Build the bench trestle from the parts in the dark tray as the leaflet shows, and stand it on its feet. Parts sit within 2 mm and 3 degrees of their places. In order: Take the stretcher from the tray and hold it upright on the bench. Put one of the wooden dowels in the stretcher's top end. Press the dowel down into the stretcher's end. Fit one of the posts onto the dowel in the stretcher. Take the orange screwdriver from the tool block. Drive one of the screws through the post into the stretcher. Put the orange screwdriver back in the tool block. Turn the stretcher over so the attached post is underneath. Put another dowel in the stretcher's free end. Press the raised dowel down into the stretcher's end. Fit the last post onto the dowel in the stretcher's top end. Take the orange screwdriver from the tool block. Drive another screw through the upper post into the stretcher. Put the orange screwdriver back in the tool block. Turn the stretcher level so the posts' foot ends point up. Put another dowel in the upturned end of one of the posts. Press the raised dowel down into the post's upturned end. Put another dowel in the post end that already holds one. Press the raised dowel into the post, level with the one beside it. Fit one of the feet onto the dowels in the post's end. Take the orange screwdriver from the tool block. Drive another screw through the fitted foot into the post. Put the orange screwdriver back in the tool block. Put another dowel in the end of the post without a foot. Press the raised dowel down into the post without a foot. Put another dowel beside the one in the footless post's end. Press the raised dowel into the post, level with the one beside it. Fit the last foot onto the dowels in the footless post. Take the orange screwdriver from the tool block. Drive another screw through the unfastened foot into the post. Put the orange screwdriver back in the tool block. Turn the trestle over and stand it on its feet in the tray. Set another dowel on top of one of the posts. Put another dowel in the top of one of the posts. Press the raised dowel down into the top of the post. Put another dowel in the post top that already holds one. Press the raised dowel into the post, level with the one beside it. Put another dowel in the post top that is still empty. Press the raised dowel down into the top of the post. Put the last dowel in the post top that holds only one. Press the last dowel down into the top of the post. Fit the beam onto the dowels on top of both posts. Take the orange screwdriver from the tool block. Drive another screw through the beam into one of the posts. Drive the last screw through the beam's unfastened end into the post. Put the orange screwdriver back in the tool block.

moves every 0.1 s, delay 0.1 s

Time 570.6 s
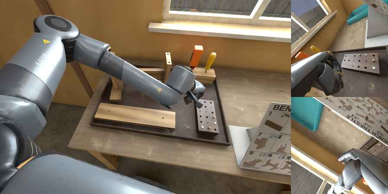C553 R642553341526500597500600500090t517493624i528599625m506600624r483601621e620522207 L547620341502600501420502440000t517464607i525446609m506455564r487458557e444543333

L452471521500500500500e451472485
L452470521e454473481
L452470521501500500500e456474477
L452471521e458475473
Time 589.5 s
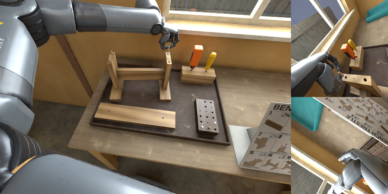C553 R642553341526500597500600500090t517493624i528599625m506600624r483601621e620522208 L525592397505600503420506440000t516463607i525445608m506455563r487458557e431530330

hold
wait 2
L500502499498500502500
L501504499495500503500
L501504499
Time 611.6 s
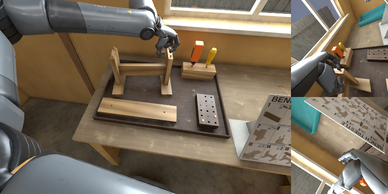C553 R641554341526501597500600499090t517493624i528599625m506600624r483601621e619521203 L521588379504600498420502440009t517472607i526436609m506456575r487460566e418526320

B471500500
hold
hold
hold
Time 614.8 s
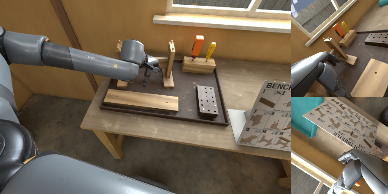C553 R642553341526500597500600500090t517493624i528599625m506600624r483601621e620522207 L503615369502600500454501411096t517511623i529396624m506396624r482396621e408540320

L474542486500481501500
L480533488499485501500
L487522492499490501500
L494511496500494500500
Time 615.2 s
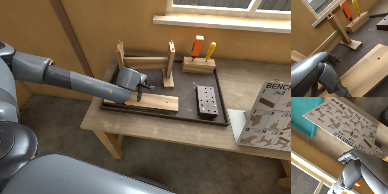C553 R642553341526500597500600500090t517493624i528599625m506600624r483601621e620522207 L493632362500600500480500402096t517511623i529396624m506396624r482396621e406549319

L497505498
hold
L499501500
hold
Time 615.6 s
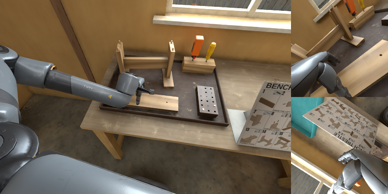C553 R642553341526500597500600500090t517493624i528599625m506600624r483601621e620522207 L491635361500600500485500401096t517511623i529396624m506396624r482396621e406551318

L500500500
hold
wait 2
L503504497500499501500t500502499i500498499m500498500r500498500
L506510496m500497500r500497500
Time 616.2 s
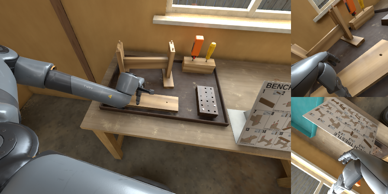C553 R642553341526500597500600500090t517493624i528599625m506600624r483601621e620522208 L491636361500600500485500401096t517511623i529396624m506396624r482396621e406551318

L505516497500499500500
L502519499i500499500
L501518499
L499516500
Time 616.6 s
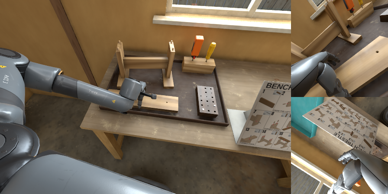C553 R642553341526500597500600500090t517493624i528599625m506600624r483601621e620522207 L492643360500600500487500401096t517512622i529394623m506393625r482393621e408555320

L499511500e504504502
L500507500
hold
hold
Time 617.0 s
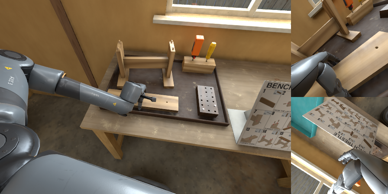C553 R642553341526500597500600500090t517493624i528599625m506600624r483601621e620522207 L493647360500600500487500401096t517512622i529394623m506393625r482393621e410557320

Lt500490502i499507501m500503500r500503500
Lt500488502i499509501m500505500r500505500
Lt500492502i499508501m500505500
Lt500498501i499506500m500505500r500504500
Li500501500m500505500r500504500
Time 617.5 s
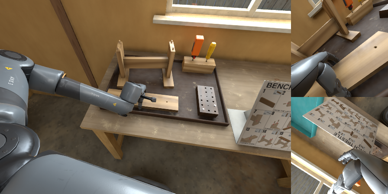C553 R642552341526500597500600500090t517493624i528599625m506600624r483601621e620522208 L493647360500600500486500401090t517506623i528402624m506398624r482397621e410557320

Lm500505500r500504500
Lm500505500r500504500
Lm500505500r500504500
Lt500480503i499512502r501507500
Lt501460501i498522501m500510500r500504500
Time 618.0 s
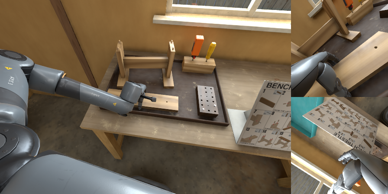C553 R642553341526500597500600500090t517493624i528599625m506600624r483601621e620522208 L493646360500600500487500401089t517508623i528402624m506403624r483403621e410557320

Lt502445496i498530500m500515500r500507501
Lr500508501
Lt503447495i498530499m500516499
Li498530499
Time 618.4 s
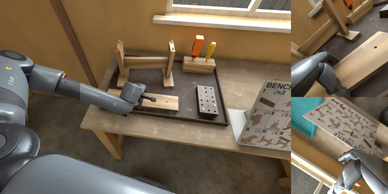C553 R642553341526500597500600500090t517493624i528599625m506600624r483601621e620522208 L493646360500600500487500401083t516504624i528404625m506403625r483403621e410557320

Li498530499
hold
L499497501
L499494501
L500487500
L501481499
L501474499
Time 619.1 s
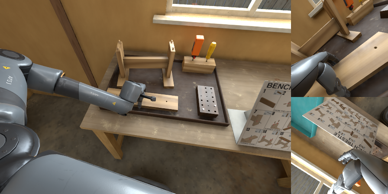C553 R642553341526500597500600500090t517493624i528599625m506600624r483601621e620522207 L492645360500600500487500401083t516504624i528404625m506403625r483403621e409556320

L501467500
L501463504500499500500e496480499
L501461508e498477501
L501455511500498501500e498474500
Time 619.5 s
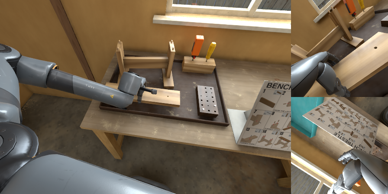C553 R642553341526500597500600500090t517493624i528599625m506600624r483601621e620522207 L493632361500600500487500401083t516504624i528404625m506403625r483403621e407550319

L502448513
L503444515500498500500
L502445516500498500500t504449495i498530499m500517499
L502445521500498500500
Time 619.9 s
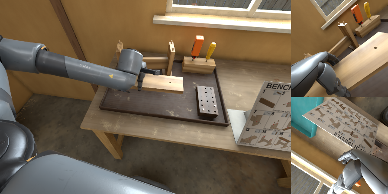C553 R642553341526500597500600500090t517493624i528599625m506600624r483601621e620522207 L493612367500600500490500401083t516504624i528404625m506403625r483403621e406540318

L503448526500498500500e508478502
L504453531500497500500e512481505
L505456536e517486508
L505462541500498501500e519490510
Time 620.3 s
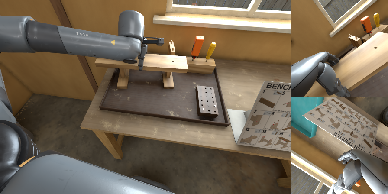C553 R642553341526500597500600500090t517493624i528599625m506600624r483601621e620522207 L494593376499600500493500400083t516504624i528404625m506403625r483403621e409531319

L505465545501498501500e523493512
L505470547501497500500e526495513
L505476549e529499514
L506486551501498500500e534502515
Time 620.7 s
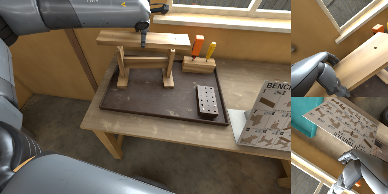C553 R642553341526500597500600500090t517493624i528599625m506600624r483601621e620522207 L496577397499600499497499400083t516504624i528404625m506403625r483403621e418527324

L506497549501497500500e536506514
L504505538e529507510
L502507524
L500505511
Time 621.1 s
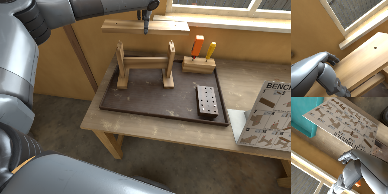C553 R642553341526500597500600500090t517493624i528599625m506600624r483601621e620522207 L499575417499600498500498400083t516504624i528404625m506403625r483403621e433529330

L499502504501499500500
hold
hold
hold
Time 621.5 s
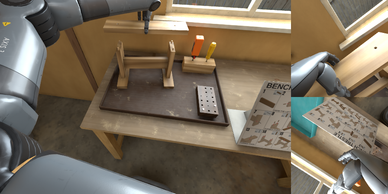C553 R642553341526500597500600500090t517493624i528599625m506600624r483601621e620522207 L499577421499600499501499400083t516504624i528404625m506403625r483403621e436531331

hold
L500498499
hold
Lt505449495i498530499r500509501
hold
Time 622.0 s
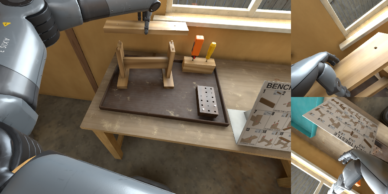C553 R642553341526500597500600500090t517493624i528599625m506600624r483601621e620522207 L499577421499600499501499400083t516504624i528404625m506403625r483403621e436531331

L500497498
hold
hold
hold
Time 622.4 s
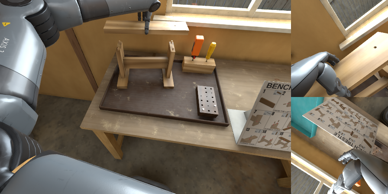C553 R642553341526500597500600500090t517493624i528599625m506600624r483601621e620522207 L499577421499600499501499400083t518504624i528404625m506403625r483403621e436531331

L500503492
L499509485501501499500
L498512481
L497511482501500498500
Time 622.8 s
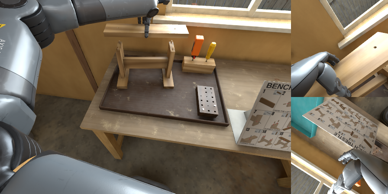C553 R642553341526500597500600500090t517493624i528599625m506600624r483601621e620522207 L499580417499600500500500400083t518504624i528404625m506403625r483403621e432532330

L498511484t502450495i498530499r500508501
L499511486
L500510491500501500500
L500509497
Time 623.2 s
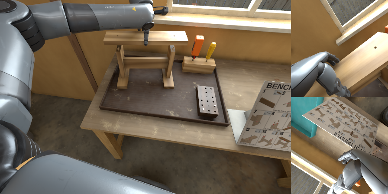C553 R642553341526500597500600500090t517493624i528599625m506600624r483601621e620522207 L498586411501600501500501400083t517504624i528404625m506403625r483403621e426533329

L500505499
L499502499
L500499499
L500499499
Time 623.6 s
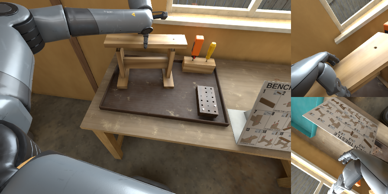C553 R642553341526500597500600500090t517493624i528599625m506600624r483601621e620522207 L498589410501600501499501400083t517504624i528404625m506403625r483403621e425535328

L500500499
L500501499
L500502499
L500502499
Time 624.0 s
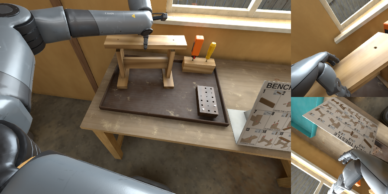C553 R642553341526500597500600500090t517493624i528599625m506600624r483601621e620522207 L498590410501600501499501400083t517504624i528404625m506403625r483403621e425535329

L500502499
L500503499e501498500
hold
hold
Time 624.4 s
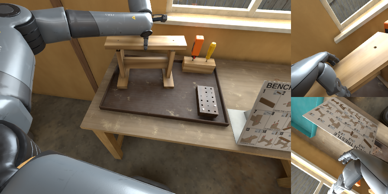C553 R642553341526500597500600500090t517493624i528599625m506600624r483601621e620522208 L498591411501600501500501400083t517504624i528404625m506403625r483403621e426535329

hold
L500504499
L500505499
L500508499
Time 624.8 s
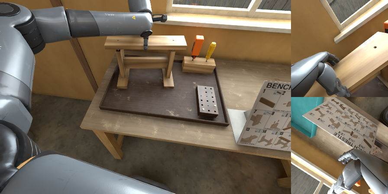C553 R642553341526500597500600500090t517493624i528599625m506600624r483601621e620522208 L498591411501600501500502400083t517504624i528404625m506403625r483403621e426535329

L500510499
L500511499
L500512499499500500500
hold
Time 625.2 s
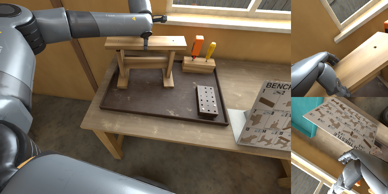C553 R642553341526500597500600500090t517493624i528599625m506600624r483601621e620522208 L498592411501600502500502400083t517504624i528404625m506403625r483403621e426536330

hold
hold
L500504499
L500500499t501462499i499523501m500513500r500506501
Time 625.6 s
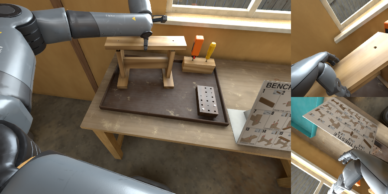C553 R642553341526500597500600500090t517493624i528599625m506600624r483601621e620522208 L498592411501600502500502400083t517503624i528404625m506403625r483403621e426536330

L500499499t500487501i500508501m500505500r500502500
Lt500501500i500499500m500499500r500499500
Lt500501500m500499500r500499500
Lt500501500i500499500m500498500r500498500
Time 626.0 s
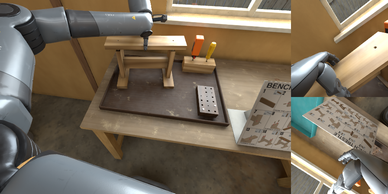C553 R642553341526500597500600500090t517493624i528599625m506600624r483601621e620522207 L498591410501600501500501400087t517506623i528402624m506402625r483402621e426535329

Lt500501500i500499500m500498500r500498500
Lt500505499i501494500m500494500r499494500
Lt500505499
Lt500503499
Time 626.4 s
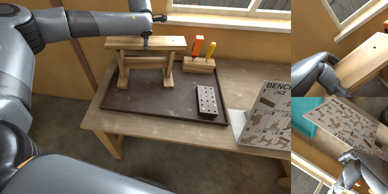C553 R642553341526500597500600500090t517493624i528599625m506600624r483601621e620522207 L498591410501600501500501400093t517508623i529398624m506398625r483398621e426535329

hold
hold
hold
hold
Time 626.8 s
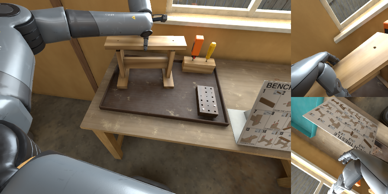C553 R642553341526500597500600500090t517493624i528599625m506600624r483601621e620522207 L498591410501600501500501400096t517511622i529396624m506395625r482395621e426535329

hold
hold
hold
hold
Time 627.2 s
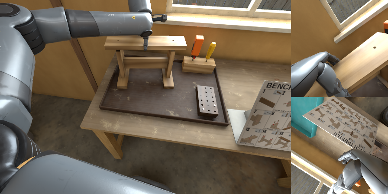C553 R642553341526500597500600500090t517493624i528599625m506600624r483601621e620522207 L498591410501600501500501400096t517511622i529396624m506395625r482395621e426535329

hold
hold
hold
Li500498499
hold
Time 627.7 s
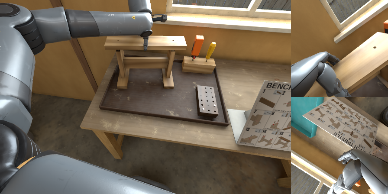C553 R642553341526500597500600500090t517493624i528599625m506600624r483601621e620522207 L498591410501600501500501400096t517511622i529396624m506395625r482395621e426535329

hold
hold
hold
hold
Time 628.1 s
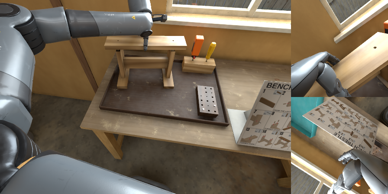C553 R642553341526500597500600500090t517493624i528599625m506600624r483601621e620522207 L498591411501600501500501400096t517511622i529397624m506395625r482395621e426535329

hold
Li500497499
hold
hold
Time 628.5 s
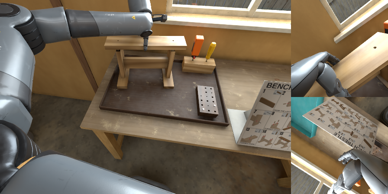C553 R642553341526500597500600500090t517493624i528599625m506600624r483601621e620522207 L498591411501600501500501400096t517511622i529396624m506395625r482395621e426535329

Li500499500
Li500501500
hold
hold
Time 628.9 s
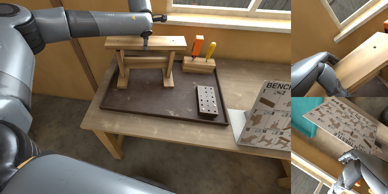C553 R642553341526500597500600500090t517493624i528599625m506600624r483601621e620522207 L498591410501600501500501400096t517511622i529396624m506395625r482395621e426535329

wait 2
L500498500
L500494500
L500488500
L500485500
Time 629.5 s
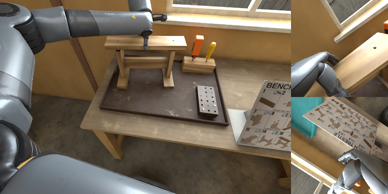C553 R642553341526500597500600500090t517493624i528599625m506600624r483601621e620522207 L498590410501600501500501400096t517511622i529396624m506395625r482395621e426535329

L498484499
L486489494
L471496488
L458500483e462492480
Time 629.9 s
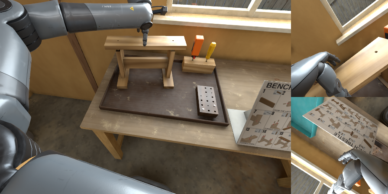C553 R641553341526500597500600500090t517493624i528599625m506600624r483601621e620522207 L496584410501600501500501400096t517511622i529396624m506395625r482395621e423533328

L450500480e458490474
L447499478499500501500
L450499478
L461500483
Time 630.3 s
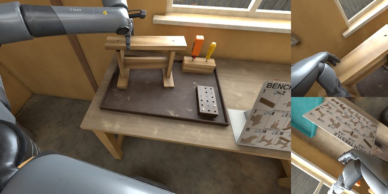C553 R642553341526500597500600500090t517493624i528599625m506600624r483601621e620522207 L476584401501600501500501400096t517511622i529396624m506395625r482395621e406530317

L473501489
L486504495
L496507499499500500500
L500509500
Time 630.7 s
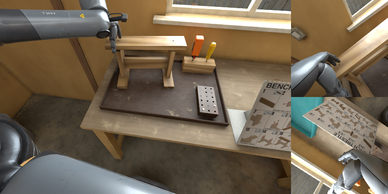C553 R642553341526500597500600500090t517493624i528599625m506600624r483601621e620522208 L463585396500600501500501400096t517511622i529396624m506395625r482395621e397528308

L500509500
L500509500
L500510500
L500512500
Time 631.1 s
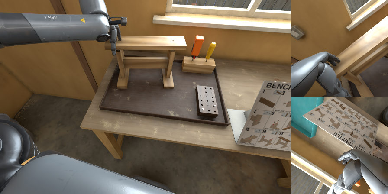C553 R642553341526500597500600500090t517493624i528599625m506600624r483601621e620522208 L463587396500600501500501400096t517511622i529396624m506395624r482395621e397529308

L500515501
L499517501m500501501
L499519501
L499521501m500501502
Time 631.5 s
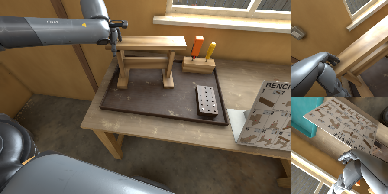C553 R642553341526500597500600500090t517493624i528599625m506600624r483601621e620522209 L463589397500600504500504400096t517511622i529396624m506394623r482395621e396530309

L499522501
L499522502m500502503
hold
hold
